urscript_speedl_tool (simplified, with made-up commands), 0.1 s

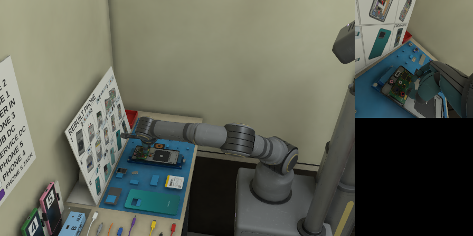R -92 892 1066, -12 99 2, 22 1 97, 0, tips 15 31 90, 16 46 92, 5 37 54. Base. Camera 928, 2 57 82, 100 -3 0

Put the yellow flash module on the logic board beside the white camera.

speedl(in_tool([0.002, -0.011, 0.002, 0.00, 0.00, 0.00]), a=5)
rq_move(255)
set_thumb([0.000, 0.000, 0.000])
set_index([0.000, 0.000, 0.000])
set_middle([0.000, 0.000, 0.000])
set_base([0.000, 0.000, 0.00])
